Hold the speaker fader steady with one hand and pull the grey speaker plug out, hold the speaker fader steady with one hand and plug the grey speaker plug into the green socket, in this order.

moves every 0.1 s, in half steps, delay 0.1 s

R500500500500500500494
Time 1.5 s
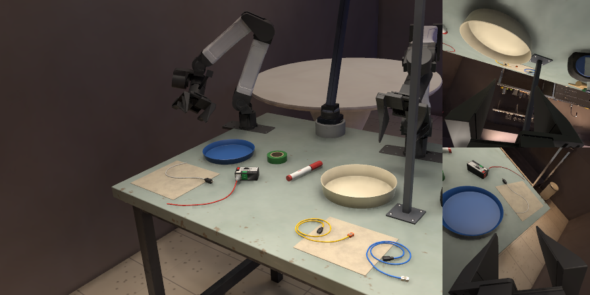C522 R466621626484553417417447482075 L595622529446564446578514439075

R504498487503490506500 L486502503501506499500
R511494470506474514482 L464502510501516499494
R520490440511452526500 L431504518501530496500
R527488411516428542488 L399506527500542492496
R528492393516414556500 L377502528497548492500
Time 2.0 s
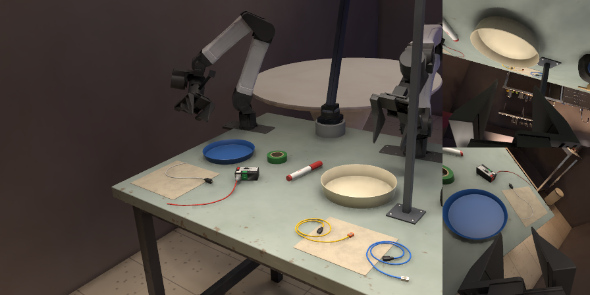C522 R469621621494554416422445470047 L590624533442567454571514431065

R526500383515408566488 L364494527493548493496
R526512380513406569500 L356484520487548499500
R526522377509406570495 L351484520486546501500
R526530377506404571500 L344486522485548502500
R527536376501404569500 L337490527485550502500
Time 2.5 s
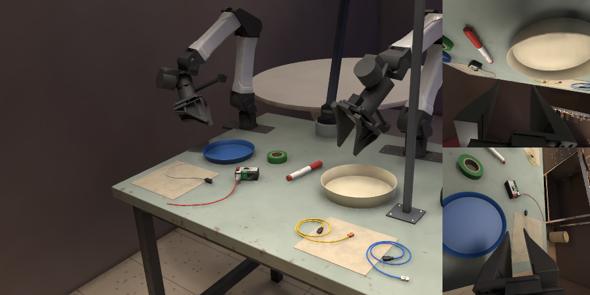C522 R478619599525562426472431433028 L567628543436574479543512410061

R529542377499402569500 L334492529483552504500
R530548378497402568500 L336496534482554505500
R535554383498400567500 L335498538483554506500
R537562390498400564500 L335502544483556506500
R536568402501402561500 L342508545485556508500
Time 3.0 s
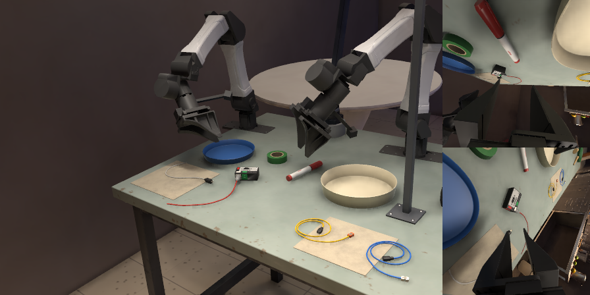C522 R485624573539571442539430440028 L540631551435576497512507401061

R532574415502408557500 L352514546488554508500
R527572435503420549500 L374516542490548507500
R519566455506434541500 L398516537495542506500
R510554480508452529500 L425510529495532506500
R501540499509468519500
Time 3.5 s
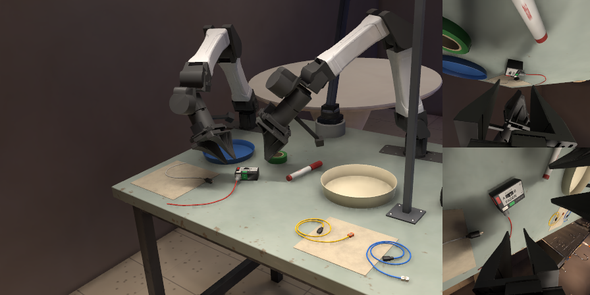C522 R492633553540581457580446474028 L517635558435576510486501401061

R496528510
hold
R496516510506494505504
R499524504509494502500 L483506506506508500500
R504534498511492502500 L483522501513508495500
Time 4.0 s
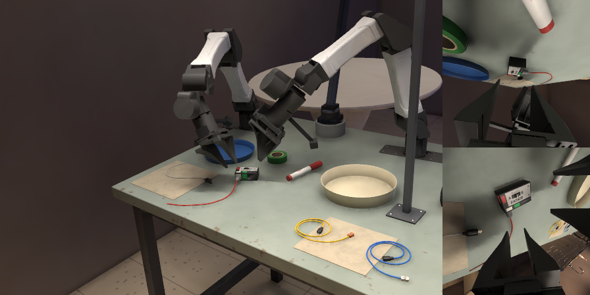C522 R492635553539584462585451481032 L514635559435575512481500402061

R505550494516490501500 L474534495515508495500
R505566491516490501496 L464542492514508499500
R510564495511492502500 L473554494511504497500
R514548499506496503494 L486568506508502494495
R514532502502500504500 L489564515504500496500
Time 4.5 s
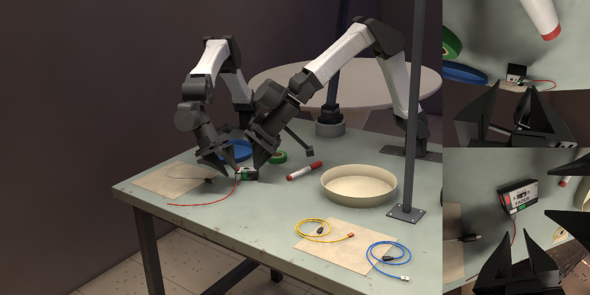C522 R492641552541585467585452481024 L512642559439577518480506402057

R516528506499500504500 L488554516503500497496
R515526511 L484536512501500501500
R512514508 L473520508502500504500
R507496498495502506500 L473512505500500506500
R500500500501500499500 L501498499500500500500
